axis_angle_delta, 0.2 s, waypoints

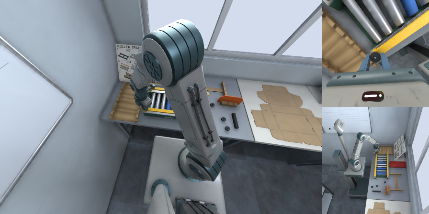R 351 322 108, 0 0 -100, -55 -83 0, 30. Base. Camera -9 160 731, 52 7 -85, 14 -99 0

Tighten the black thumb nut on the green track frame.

position: 0.0 0.0 0.0; rotation: 0.00 0.00 -1.00 2.5; gripper: 0.0
base: 0.0 0.0 0.0
